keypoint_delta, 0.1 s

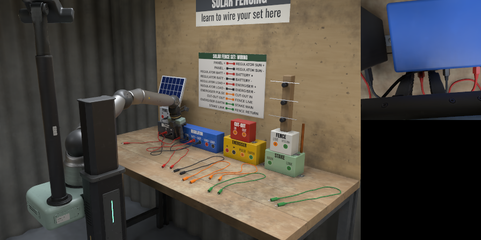R -12 577 1936, 16 97 16, 69 0 -72, 24. Base. Camera 630, 0 24 97, 100 1 0

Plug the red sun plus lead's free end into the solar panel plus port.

R474483486499500501503499505 B500500500
